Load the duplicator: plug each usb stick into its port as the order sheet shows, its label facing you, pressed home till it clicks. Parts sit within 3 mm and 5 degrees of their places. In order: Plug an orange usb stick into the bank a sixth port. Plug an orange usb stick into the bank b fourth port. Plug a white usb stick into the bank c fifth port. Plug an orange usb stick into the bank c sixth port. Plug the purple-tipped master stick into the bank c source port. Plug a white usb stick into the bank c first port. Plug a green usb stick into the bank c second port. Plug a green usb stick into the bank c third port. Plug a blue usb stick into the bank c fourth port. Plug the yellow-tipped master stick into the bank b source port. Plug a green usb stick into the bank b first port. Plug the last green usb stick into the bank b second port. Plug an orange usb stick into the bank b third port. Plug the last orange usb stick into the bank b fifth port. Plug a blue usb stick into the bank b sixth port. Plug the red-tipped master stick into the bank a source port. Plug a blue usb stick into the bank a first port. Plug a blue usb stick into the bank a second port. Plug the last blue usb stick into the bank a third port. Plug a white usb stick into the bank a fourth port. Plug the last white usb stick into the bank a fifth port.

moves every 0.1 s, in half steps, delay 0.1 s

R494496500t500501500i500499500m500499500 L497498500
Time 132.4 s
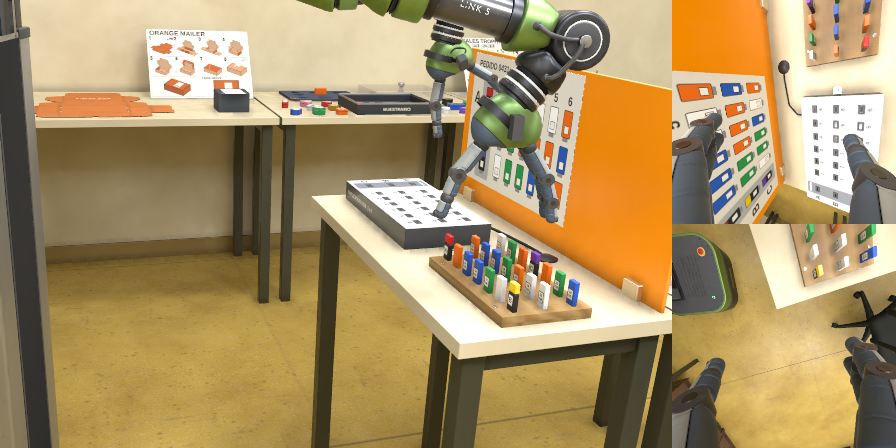C518 R557572489500600500599500510126t500425646i512574647m488574647e493486487 L568561609548588505413548491126t500575645i512426647m488426647e471498599

R496498501503490497500t500509500i500491500m500491500 L482504499500500497500
R497502506506476494500t500512500i500488500m500488500 L459514496500500492500
R497508509511456491500t500511499i500489499m500489499 L426522492501500484500
R494508511514440489500t500510499i500490499m500490499 L398522489503500480500
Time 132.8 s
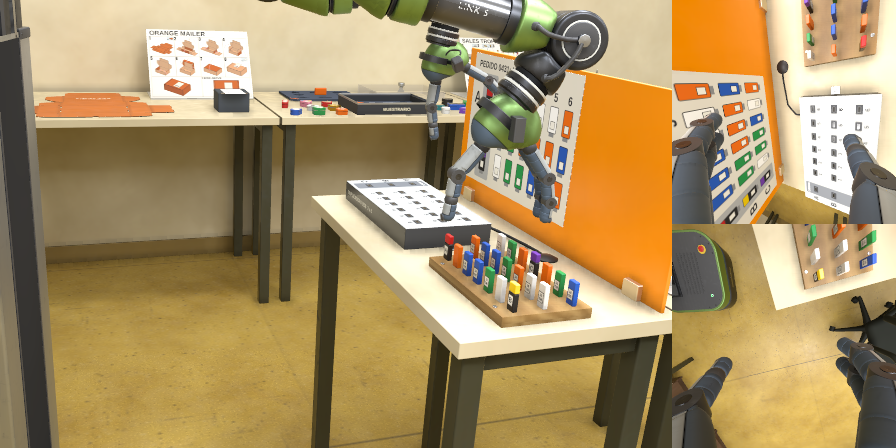C518 R557573489501600502598498517111t500435646i512563647m488563647e492488487 L565562609549587505414550491126t500575645i512426647m488426647e468500599

R489508511515428490500t500511500i500489500m500489500 L378514487503500477500
R482506510514422491500t500512500i500488500m500488500 L367504487503500477500
R475504506513418496500t500512500i500488500m500488500 L363490486501500479500
R470502502510416499500t500512500i500488500m500488500 L366480486503500480500
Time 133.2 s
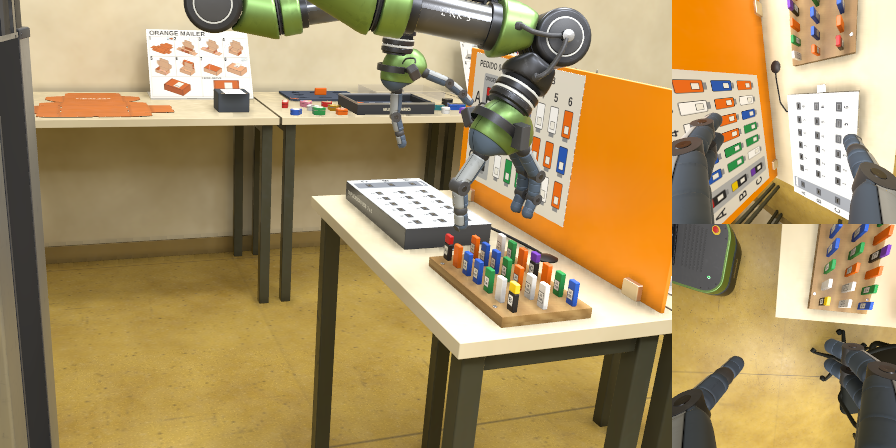C518 R556574491504599512585491553084t500449645i512550647m488550647e486494488 L547564607559580506420560492126t500575645i512426647m488426647e445515597

R463498497507416501500t500512500i500488500m500488500 L373470487501500482500
R456496490503416506500t500512500i500488500m500488500 L384466487503500483500
R449492483499416510500t500512500i500488500m500488500 L398464489503500486500
R443488478497416514500t500512500i500488500m500488500 L411464491501500487500
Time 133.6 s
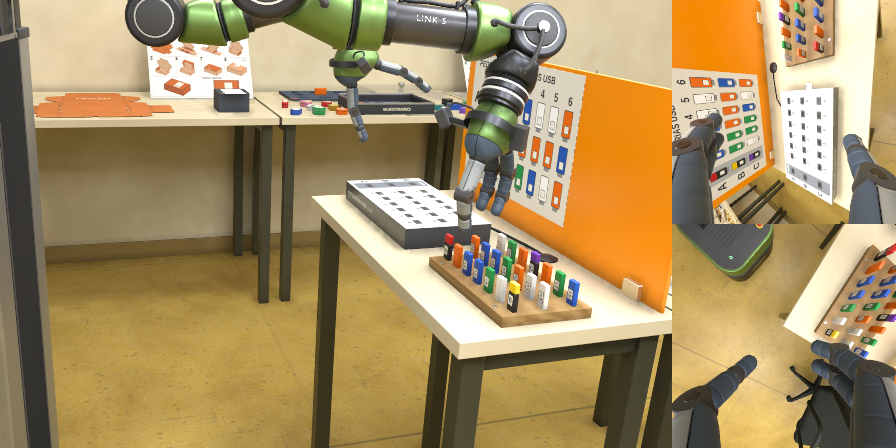C518 R551574491496599516552488584055t500463646i512536647m488536647e478502489 L528560605567574507427567492126t500575645i512426647m488426647e421522594

R439482471493418518500t500512500i500488500m500488500 L428468494501500490500
R435478464490418521500t500512500i500488500m500488500 L442472493
R432470455486420526500t500504499i500497499m500497499 L460480495500500494500
R429464450483422528500t500512496i500490497m500490497 L477488497
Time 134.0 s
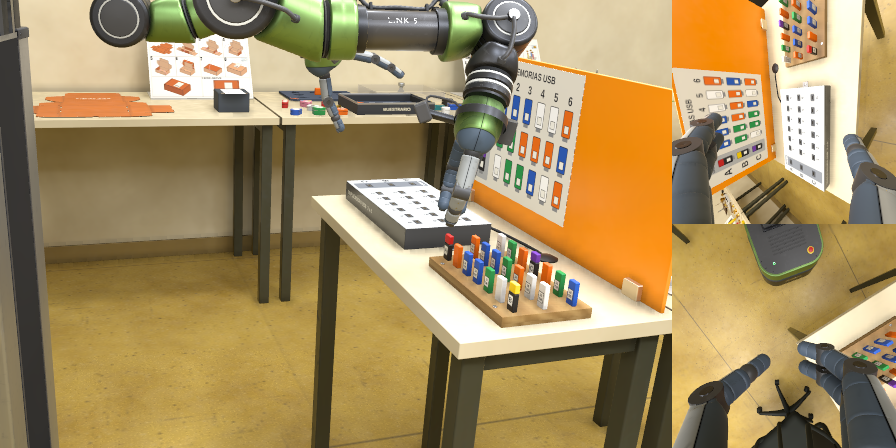C518 R541572486481598507510494599027t500478646i512522647m488522647e469508489 L516555604571570507430571493126t500575645i512426647m488426647e406523593

R427456443479424533500t500502500i500499500m500499500
R426450438476426536500t500510497i500492498m500492498
R426440433472430540500t500499502i500500502m500500502
R426430430469432540500t500504499i500496499m500496499
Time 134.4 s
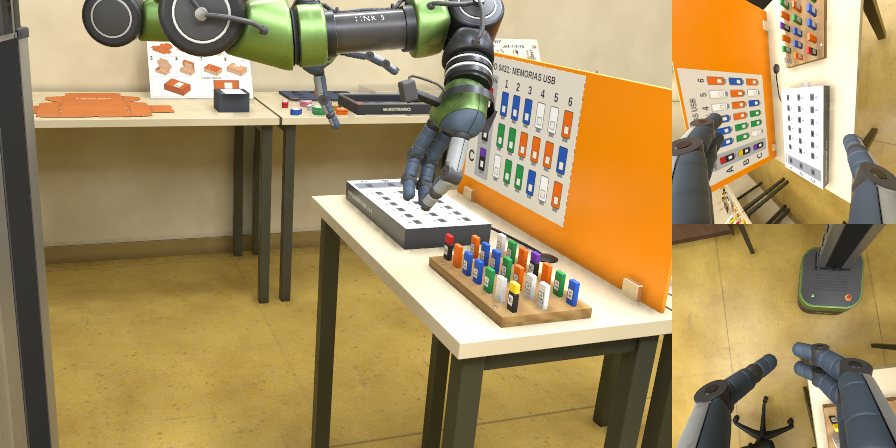C518 R529565477466593486469503595014t500486643i512516645m488516645e459513489 L515554604572569507431572493126t500575645i512426647m488426647e403522592

R427424431468438541500t500512495i500490497m500490497
R432422435468446541500t500497502i500501501m500501501
R439424443469456540500t500493503
R449430449471464536500
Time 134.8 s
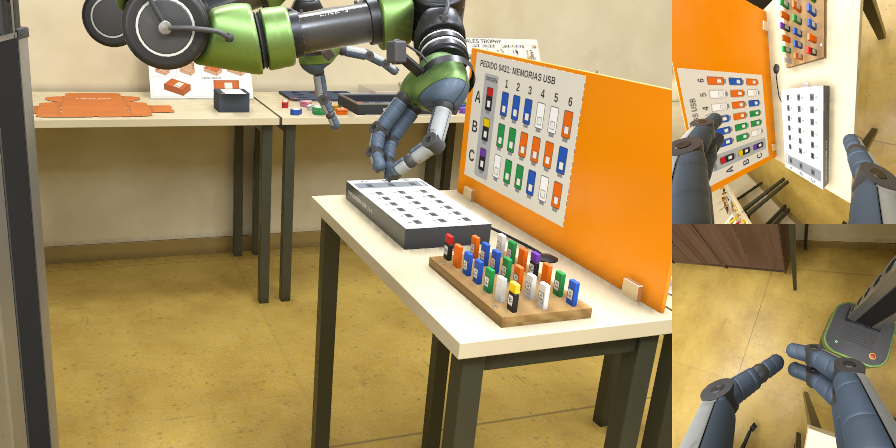C518 R518553465456579458438508578007t500488643i512513645m488513645e448518488 L515554604572569507431572493126t500575645i512426647m488426647e403522592

R459440459476472530500
R467450471480478523500
R477464480486486517500
R486480489
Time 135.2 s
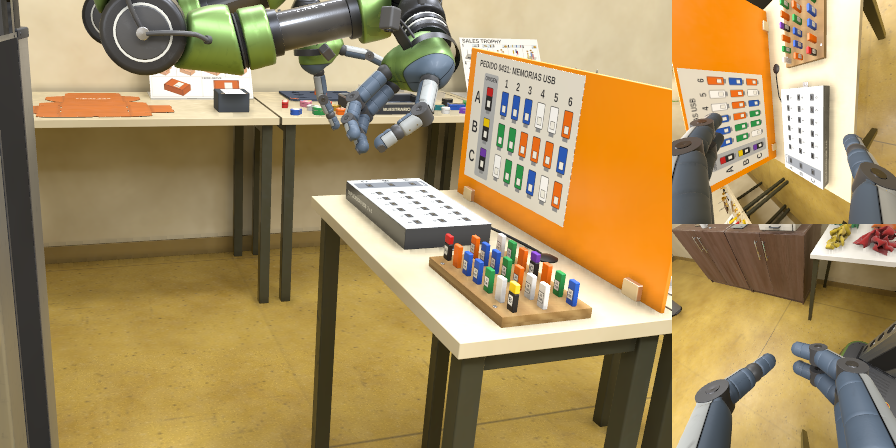C518 R512543459453566441426506567017t500482645i512517647m488517647e441520487 L515554604572569507431572493126t500575645i512426647m488426647e403522592

R491490494496496504500
hold
hold
hold
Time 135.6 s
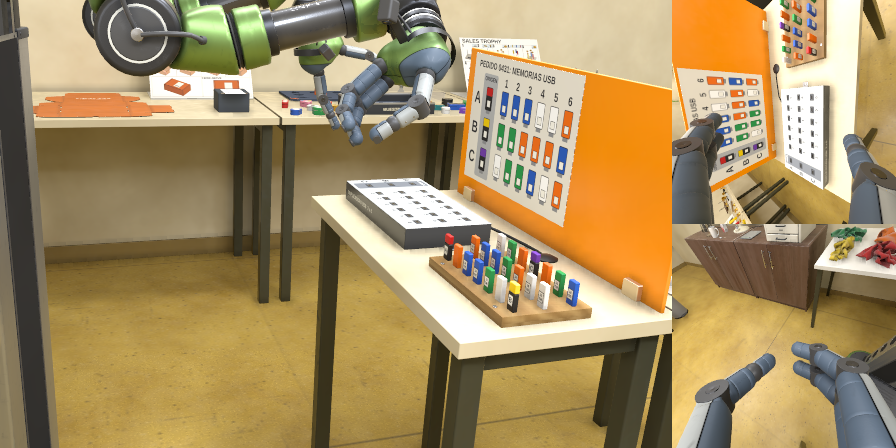C518 R511541458452563438424505564018t500482645i512517647m488517647e440520487 L515554604572569507431572493126t500575645i512426647m488426647e403522592

hold
hold
L496498499
hold
hold
L497498500
hold
R497498500 L497498500
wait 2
B500499502
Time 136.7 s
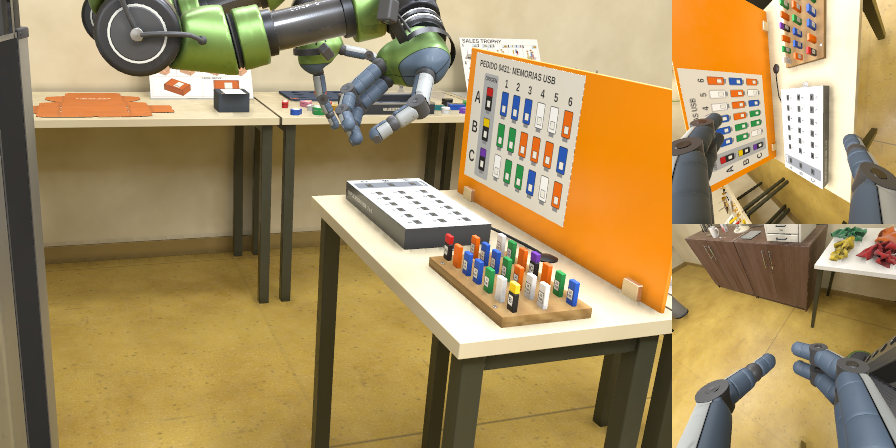C518 R510541458452563438424506565018t500482645i512517647m488517647e440520487 L514554604572569507431572493126t500575645i512426647m488426647e403522592

B501496509
B502491519
B503486528
B504482536
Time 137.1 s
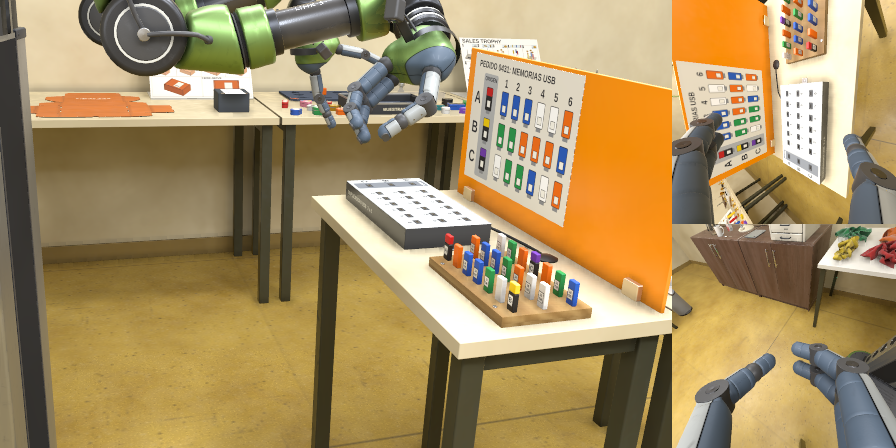C518 R514541460455562436421506562018t500482645i512517647m488517647e442520487 L512554606571569510431572490126t500575645i512426647m488426647e402522591

B506478545
B507474553
B508471560
B508469566
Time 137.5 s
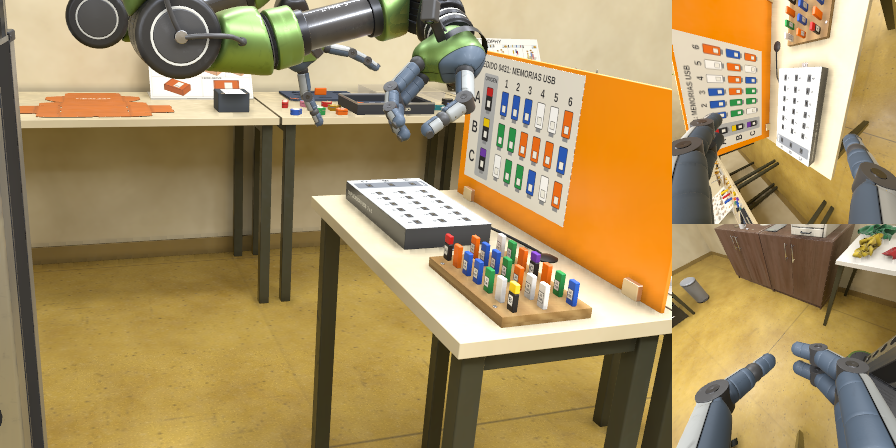C518 R527541468464563431414506550018t500482645i512517647m488517647e451520485 L505554612569569520433572481126t500575645i512426647m488426647e398522583

B509466571
B510464575
B511462579
B511461582
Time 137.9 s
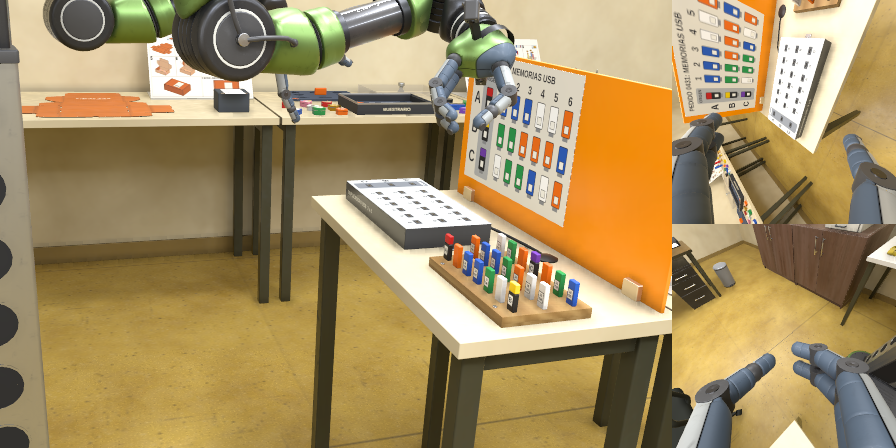C518 R545541484480563425405506530018t500482645i512517647m488517647e466520484 L492553621564569534439572467126t500575645i512426647m488426647e394522569

B511460583
B512460583
B512461582
B511462580
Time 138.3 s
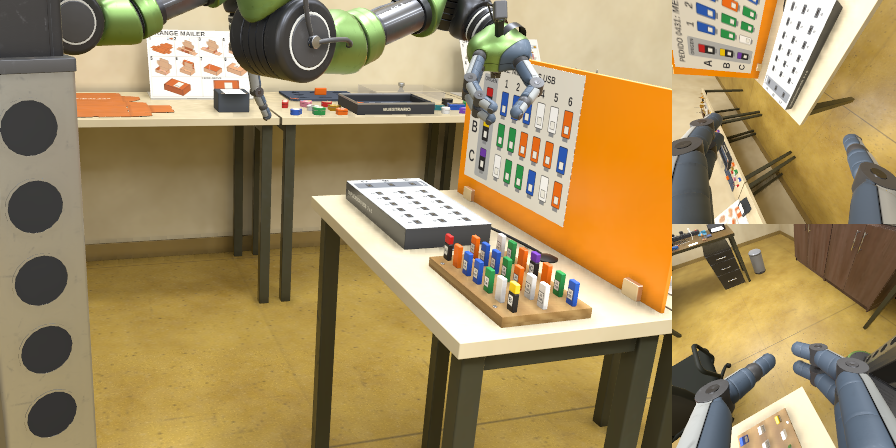C518 R560541507499563422400505506018t500482645i512517647m488517647e484520487 L476553626553569549449572453126t500575645i512426647m488426647e393522552

B510463577
B509465573
B509467568
B508470562
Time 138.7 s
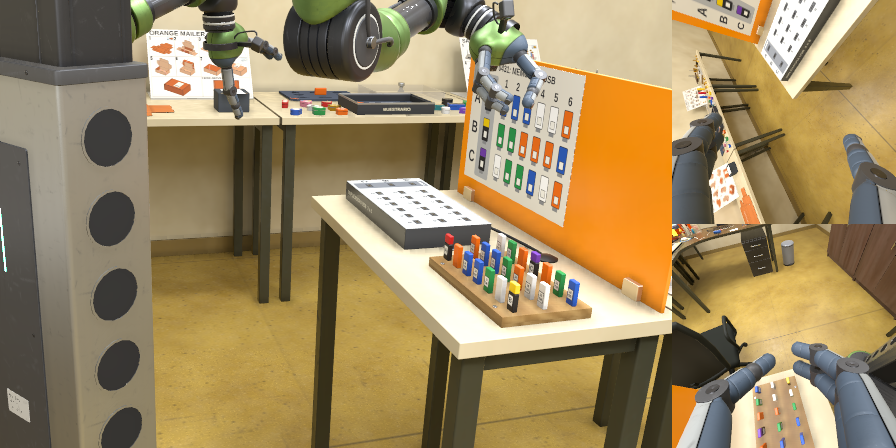C518 R569541531516563424402505483018t500482645i512517647m488517647e499520495 L460553628541569559461572443126t500575645i512426647m488426647e396522537

B507474555
B506477547
R496498499 B505481539
B503485531
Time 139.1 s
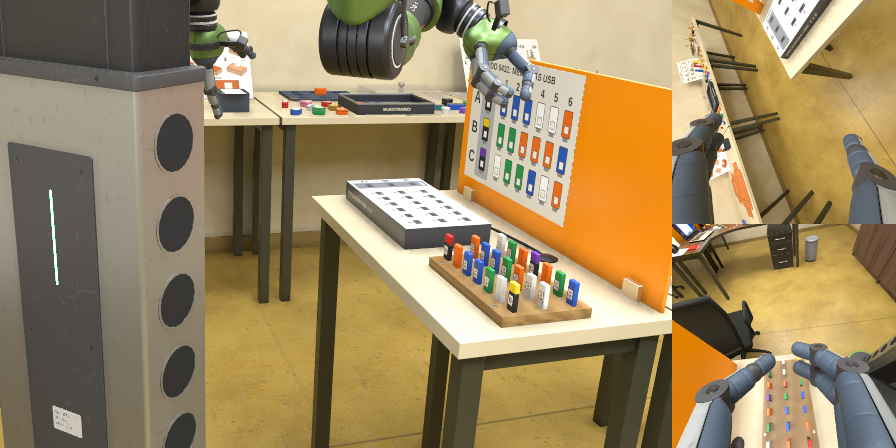C518 R572542548528563427405505468018t500482645i512517647m488517647e510520502 L449553627531569565471572437126t500575645i512426647m488426647e401522526

B502490522
B501494513
hold
hold
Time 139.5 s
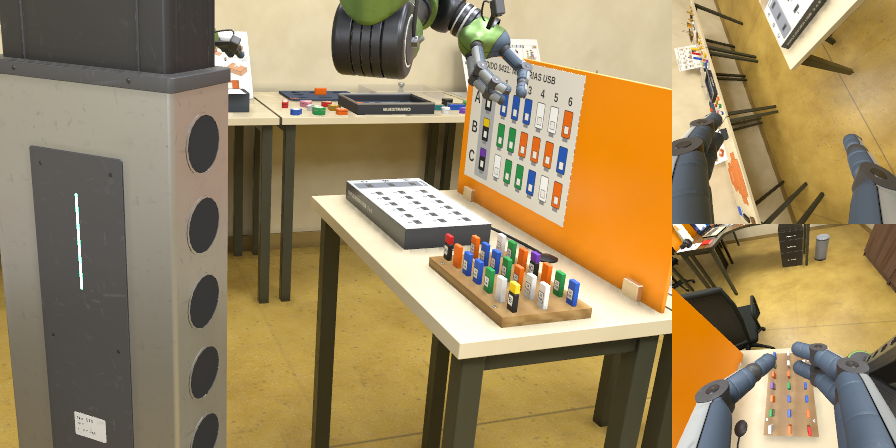C518 R572541554532563429407505463018t500482645i512517647m488517647e513520505 L445553626527569567474572436126t500575645i512426647m488426647e403522522

hold
hold
hold
hold
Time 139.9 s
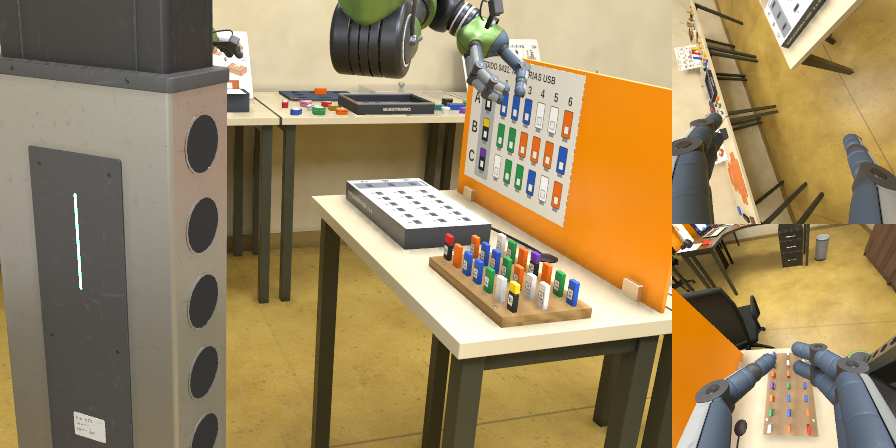C518 R572541554532563429407506463018t500482645i512517647m488517647e513520505 L445554626527569567474572436126t500575645i512426647m488426647e403522522

R500500497 L500500497
R500508497e501508501 L500506497e501508501
R499518499e501520501 L499518499e501520501
R499534499e501536501 L499534499e501536501
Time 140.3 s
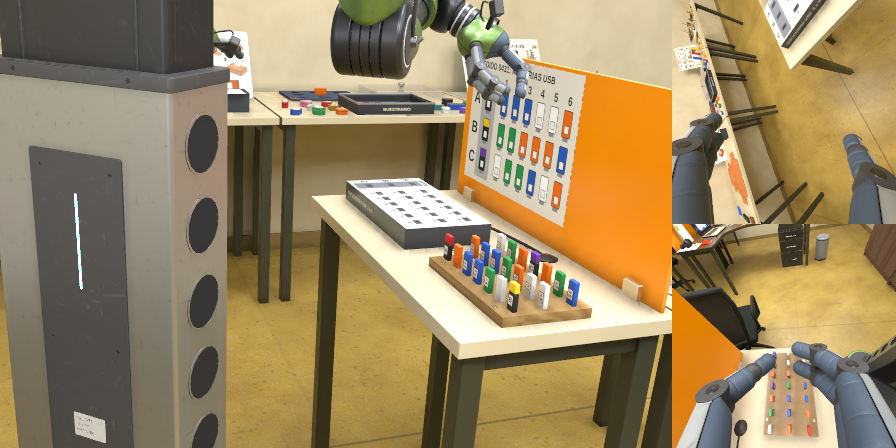C518 R572542554532563429407506463018t500482645i512517647m488517647e513520505 L445554626527569567474572436126t500575645i512426647m488426647e403523522

R499546499e501548501 L499548499e501548501
R499560499e500554500 L499560499e500554500
R500566497e500556500 L500566497e499556499
R500566497e500556500 L500566497e499556499
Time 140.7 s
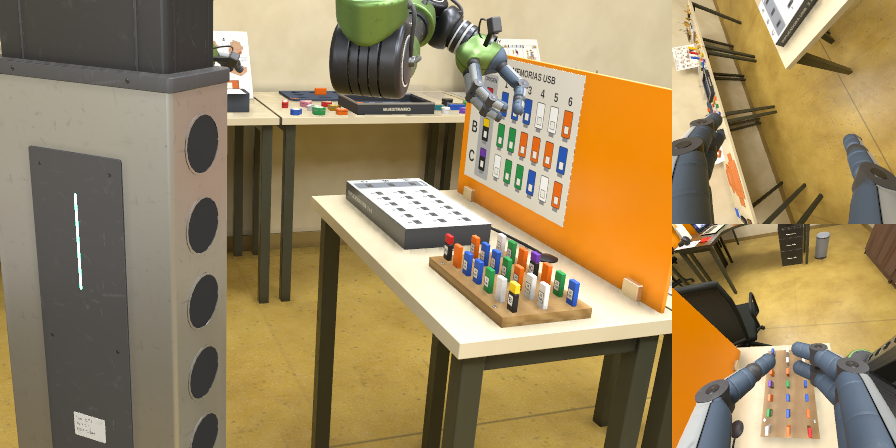C518 R572550554532563429407506463018t500482645i512517647m488517647e513527505 L445562626527569567474572436126t500575645i512426647m488426647e403529522

R500558497e500556500 L500558497e500556500
R499556499e501556501 L499554499e501556501
R499554499e501556501 L499554499e501556501
R499556499e501556501 L499556499e501556501
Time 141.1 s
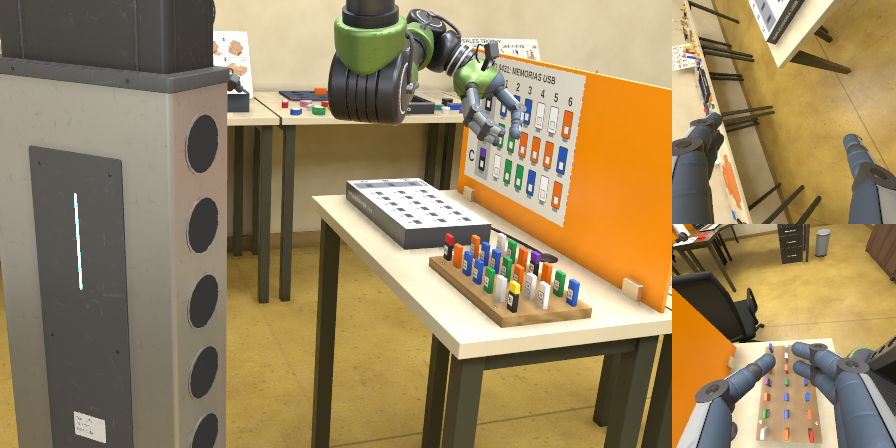C518 R572560554532563429407506463018t500482645i512517647m488517647e513536505 L445572626527569567474572436126t500575645i512426647m488426647e403538522

R499554499e501556501 L499554499e501556501
R500554497e500556500 L500554497e501556501
R500554497e500556500 L500554497e501556501
R500556497e500556500 L500556497e501556501
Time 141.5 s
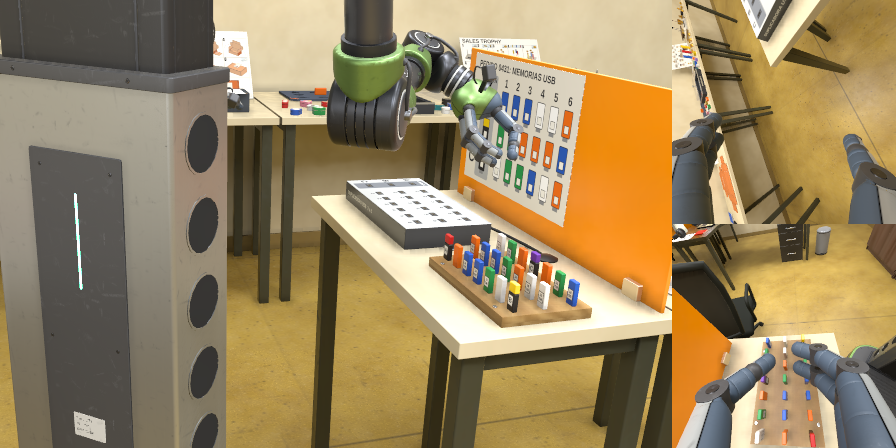C518 R572569554532563429407506463018t500482645i512517647m488517647e513545505 L445581626527569567474572436126t500575645i512426647m488426647e403547522

R499554499e501556501 L499554499e501556501
R499554499e501556501 L499552499e500556503
R499554499e501556501 L499554499e501556501
R499554499e501556501 L499554499e501556501
